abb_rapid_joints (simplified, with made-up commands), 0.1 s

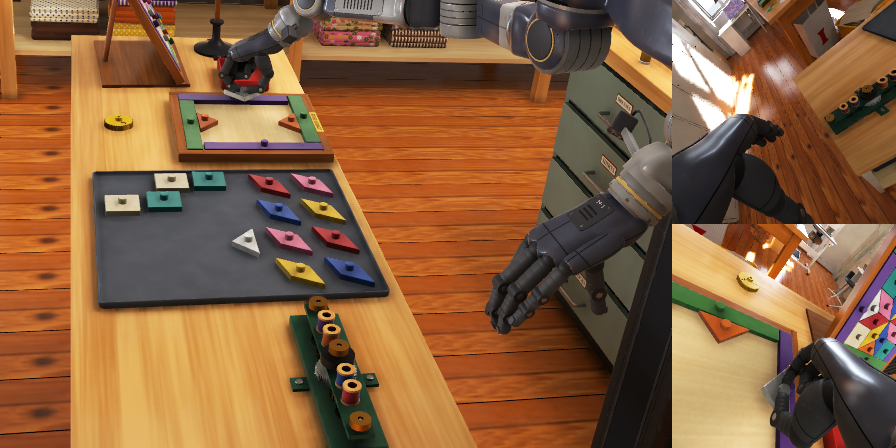R joints 76 79 -92 32 107 -44 -34, 482 -723 41, 6 -2 -100, 93 -36 6, 2, tips 18 34 106, 18 58 108, 7 44 65, -10 42 59, -21 41 53. L joints -94 -66 142 127 79 -112 21, 336 346 252, 0 0 -100, -100 0 0, 96, tips 15 12 123, 21 -106 124, 4 -106 125, -13 -107 122, -28 -104 102. Torso joints 550. Base. Camera 812 1149 827, -25 -84 -49, -97 23 10
T_ROB_R: MoveAbsJ [76.1,79.0,-91.6,31.6,107.3,-43.9,-34.0], v10, fine, tool0;
T_ROB_R: g_MoveTo 2.4;
T_ROB_R: Set_thumb [17.7,33.7,106.1];
T_ROB_R: Set_index [18.3,58.0,108.1];
T_ROB_R: Set_middle [6.8,44.2,65.0];
T_ROB_R: Set_ring [-9.6,41.6,58.6];
T_ROB_R: Set_little [-21.3,41.1,53.1];
T_ROB_L: MoveAbsJ [-94.4,-66.3,142.3,126.5,79.2,-112.0,20.8], v10, fine, tool0;
T_ROB_L: g_MoveTo 96.0;
T_ROB_L: Set_thumb [15.0,12.0,123.1];
T_ROB_L: Set_index [21.1,-105.7,124.2];
T_ROB_L: Set_middle [4.0,-106.2,125.3];
T_ROB_L: Set_ring [-12.6,-106.9,121.5];
T_ROB_L: Set_little [-28.2,-104.4,102.2];
Set_torso [549.5];
Set_base [0.0,0.0,0.0];

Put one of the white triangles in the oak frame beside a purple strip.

T_ROB_R: MoveAbsJ [76.1,78.8,-91.6,31.5,107.1,-43.5,-34.2], v30, fine, tool0;
T_ROB_R: g_MoveTo 0.0;
T_ROB_R: Set_thumb [17.8,36.6,104.7];
T_ROB_R: Set_index [18.8,54.3,106.4];
T_ROB_R: Set_middle [6.8,44.3,65.1];
T_ROB_R: Set_ring [-9.8,41.0,59.2];
T_ROB_R: Set_little [-20.7,40.9,53.5];
